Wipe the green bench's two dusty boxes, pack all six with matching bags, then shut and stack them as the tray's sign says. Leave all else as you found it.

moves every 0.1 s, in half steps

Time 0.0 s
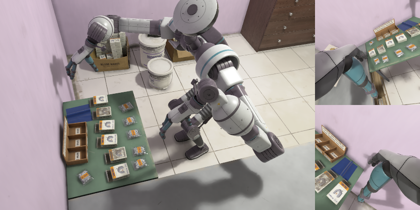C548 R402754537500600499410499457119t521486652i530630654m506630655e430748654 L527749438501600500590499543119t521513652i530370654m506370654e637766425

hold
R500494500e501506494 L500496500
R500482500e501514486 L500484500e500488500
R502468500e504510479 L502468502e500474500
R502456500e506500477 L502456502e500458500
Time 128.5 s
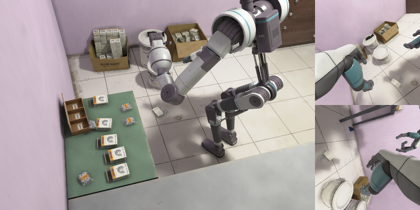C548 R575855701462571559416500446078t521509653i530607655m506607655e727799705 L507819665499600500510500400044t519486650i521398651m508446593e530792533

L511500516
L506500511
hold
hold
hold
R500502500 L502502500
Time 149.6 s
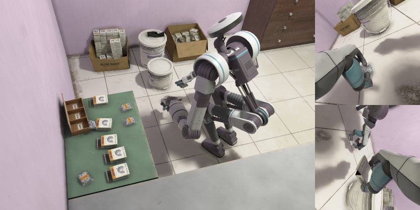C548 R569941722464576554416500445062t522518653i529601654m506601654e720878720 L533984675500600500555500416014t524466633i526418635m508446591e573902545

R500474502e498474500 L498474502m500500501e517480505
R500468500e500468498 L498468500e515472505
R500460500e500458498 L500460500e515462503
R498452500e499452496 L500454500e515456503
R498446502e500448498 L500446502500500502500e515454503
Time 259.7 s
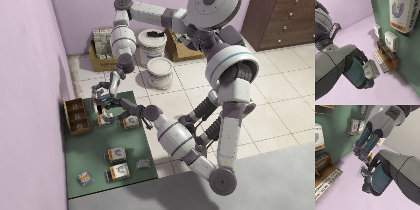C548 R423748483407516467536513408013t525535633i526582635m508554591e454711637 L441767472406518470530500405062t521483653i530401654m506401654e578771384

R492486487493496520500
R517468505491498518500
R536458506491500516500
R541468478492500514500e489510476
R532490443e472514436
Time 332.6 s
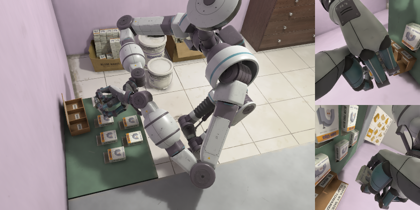C548 R438765481406517470530500405062t521516653i530598655m506598654e458740633 L429752479408525470532503405025t524473634i525410635m509446593e558781397

Lt498516511i497490510
Lt498519515i498492513
L502500500t498514512i499497510
L504498501t497501505i499497506
L506496501t498496501
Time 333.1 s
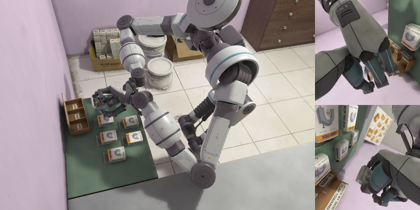C548 R438765481406517470530500405062t521516653i530598655m506598654e458740633 L429753480408525470532503405047t520490650i522399651m509446593e558782397

L507496503t500495500
L509494502t501497500
L511494504t500498500
L513492504t499499500
L515488503t499501500
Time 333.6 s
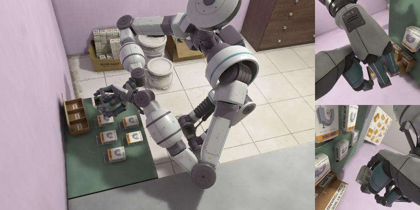C548 R438765481406517470530500405062t521515653i530598655m506598654e458740633 L432751480408525470532503405043t520485650i521398651m509446593e559782397

L527476503
L538466497t500501500
Rt502514499 L543460470
L540460444
L528474452
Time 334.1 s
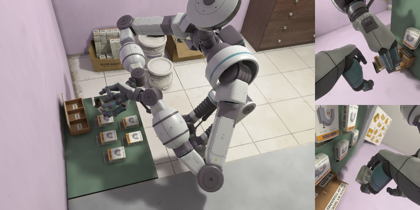C548 R438765481406517470530500405062t522515653i530598655m506598654e458740633 L441742474408525470532503405044t519486650i521398651m509446593e564775390

L510490478
hold
hold
hold
hold
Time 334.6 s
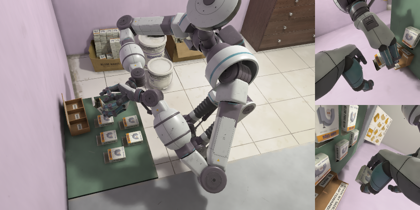C548 R437765481406517470530500405062t522515653i530598655m506598654e458740633 L441742473408525470532503405044t519486650i521398651m509446593e566773387

hold
L502500500
Rt499514498
hold
hold
hold
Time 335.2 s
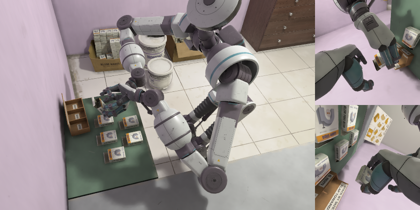C548 R438765481406517470530500405062t521515653i530598655m506598654e458740633 L442742473408525470532503405044t519486650i521398651m509446593e566773387

R496506513505500481500 L511516470503502485500t502502502i500497503
R493512528511500463500 L523532439509502470500t505506503i500495503
R489514541517502448500e492410534 L534546408512502457500t504505503
R490520547520502441500e494400534 L540556397515504448500t501503502
R486522554519504437500e498394535 L537558391514504446500t498500500
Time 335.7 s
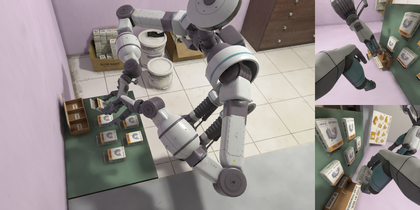C548 R436771490419552475530500405062t521516653i530598655m506598654e457726639 L449753454420554475530502405052t523492654i521393654m509446593e579756375

R482528558519504437500 L534556398514504446500
R480528559517504440500 L529552407513504451500
R482530558516502444500 L527546416512502455500
R482532558515502448500 L526544420511502459500
R480538567513502451500 L528546420511502459500
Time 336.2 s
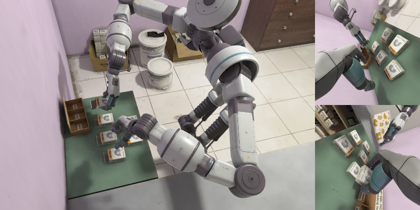C548 R433780505452586486528500404062t521516653i530598655m506598654e459705646 L458767433446583485528501404051t521491653i521393654m509446593e590739367

R478546577513502453500e520486531 L527550416512502457500
R479556583513502459500e525534536 L525550416512502457500
R483568574509502470500e525554534 L522548423511502459500
R489576559507500480500e519550525 L519542437508502466500
R493568530502500491500e508532509 L511522463502502479500
